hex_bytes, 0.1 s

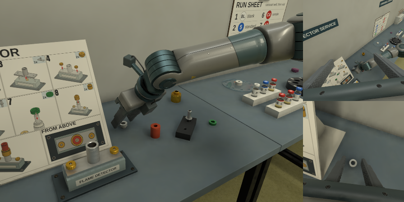R -77 376 589, -42 80 44, 72 0 69, 49. L -97 -188 320, 13 55 82, 99 -6 -12, 128. Camera 402, 1 46 89, 100 -3 0

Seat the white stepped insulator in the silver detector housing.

800800800800800800EE2800800800800800800000
